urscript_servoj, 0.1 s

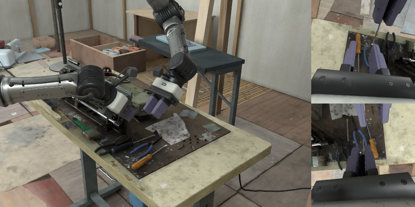R joints 12 12 -55 96 43 -60 137, 324 97 190, 0 67 -74, 100 3 2, 11. L joints 6 43 -42 100 83 -52 -73, 350 174 182, 2 -74 -67, -100 -2 0, 28. Torso joints 630. Camera 1044 -418 640, -68 59 -43, 65 76 1
servoj([0.2038, 0.2014, -0.9654, 1.6836, 0.7454, -1.0395, 2.3898]) # right
rq_move(226) # right
servoj([0.0965, 0.7572, -0.7246, 1.7419, 1.4566, -0.9032, -1.2802]) # left
rq_move(180) # left
set_torso([0.630])

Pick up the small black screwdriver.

servoj([0.1198, 0.2843, -0.9952, 1.8270, 0.6888, -1.0386, 2.4205]) # right
rq_move(254) # right
servoj([0.0970, 0.7562, -0.7249, 1.7410, 1.4562, -0.9031, -1.2803]) # left
